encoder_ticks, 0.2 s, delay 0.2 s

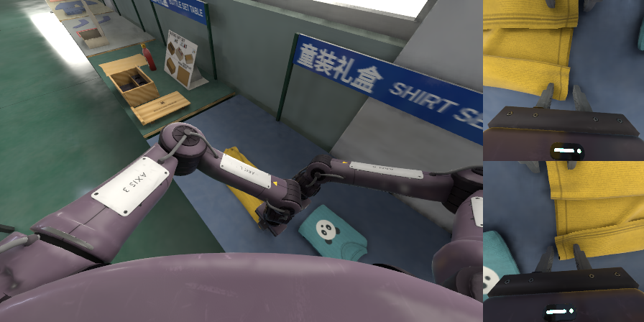R joints 67 54 -102 109 -58 -24 10, 387 -201 15, 8 7 -99, 78 62 10, 38. L joints 78 -15 -119 86 -68 -14 141, 300 -97 15, 8 7 -99, -78 -62 -10, 38. Torso joints 814. Base. Head 0 54. Camera 127 -2 695, 58 0 -81, 0 -100 0
2809,2659,886,3284,1390,1778,2162,38,2935,1878,694,3029,1270,1892,3655,38,814,0,0,2048,2049,2667

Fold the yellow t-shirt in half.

2806,2659,886,3279,1400,1782,2154,0,2933,1879,692,3024,1270,1892,3654,0,813,0,0,2048,2049,2667
